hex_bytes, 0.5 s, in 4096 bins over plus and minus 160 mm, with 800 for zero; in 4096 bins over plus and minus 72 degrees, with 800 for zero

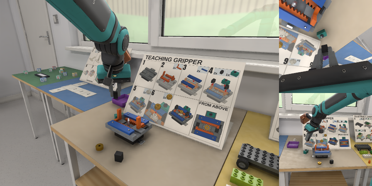R -95 219 590, -7 90 42, -99 0 -15, 16. Camera 351, 0 35 94, 100 1 0

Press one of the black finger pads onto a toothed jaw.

A5164C6AA92C7F79EAFFE
